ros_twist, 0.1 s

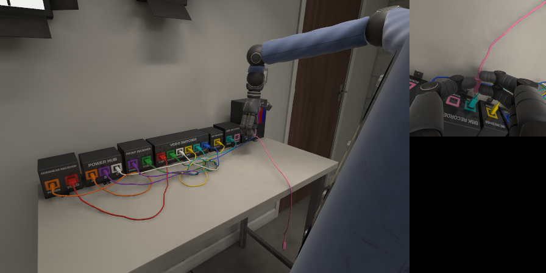R 757 -498 87, -3 9 -100, -39 91 10, 3, tips 0 -14 158, 15 11 158, -15 12 160. Base. Camera 82 250 423, 77 -55 -33, -58 -81 0

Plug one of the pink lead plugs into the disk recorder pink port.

twist: {linear: {x: 0.110, y: -0.044, z: -0.099}, angular: {x: 0.02, y: 0.03, z: -0.83}}
gripper: {position: 0.000}
thumb: {thumb_x: 0.000, thumb_y: 0.000, thumb_z: 0.000}
index: {index_x: 0.000, index_y: 0.000, index_z: 0.000}
middle: {middle_x: 0.000, middle_y: 0.000, middle_z: 0.000}
cmd_vel: {linear: {x: 0.000, y: 0.000}, angular: {z: 0.00}}
